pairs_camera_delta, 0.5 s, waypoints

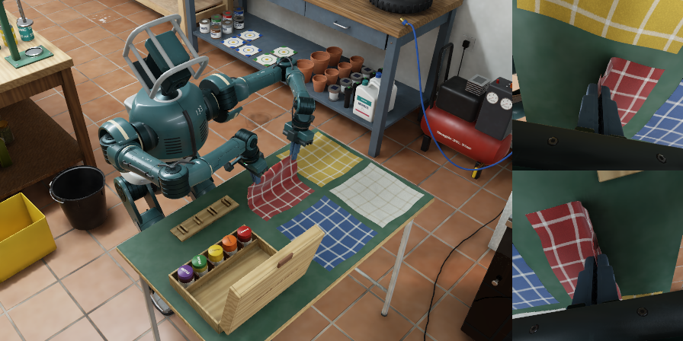R 1 33 1846, 16 64 75, -68 -48 55, 2. L 139 -55 1951, -16 84 52, 68 47 -55, 2. Base. Camera 1333, 0 -76 -65

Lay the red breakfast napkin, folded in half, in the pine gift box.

R: position x=-23 y=+6 z=+40 rotation rx=-0.3 ry=-0.3 rz=+0.3 grip=+2 | L: position x=-24 y=+7 z=+40 grip=-2 | base forward=+0 left=+0 turn_left=+0.0
